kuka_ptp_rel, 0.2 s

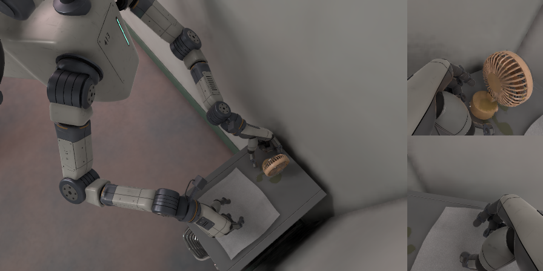R joints -13 40 19 108 40 -51 59, 459 -368 59, 46 45 -77, 69 -72 -1, 29, tips 15 17 124, 15 77 125, 6 44 75, -10 40 66, -22 39 60. L joints 45 -9 -72 58 164 46 -50, 552 -192 26, 36 -68 -64, -90 -42 -6, 46, tips 15 -5 125, 15 -88 125, 6 -44 74, -10 -40 66, -22 -39 60. Torso joints 377. Camera 440 -467 855, -12 38 -92, 99 13 -7

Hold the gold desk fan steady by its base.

R: PTP_REL {A1 1.10, A2 -2.23, A3 -2.79, A4 -2.73, A5 -3.18, A6 2.60, A7 -0.26}
R: GRIP(28.7)
L: PTP_REL {A1 1.70, A2 -2.01, A3 -1.75, A4 -6.02, A5 0.20, A6 -4.80, A7 1.91}
L: GRIP(45.5)
SET_torso({t1 0.9})
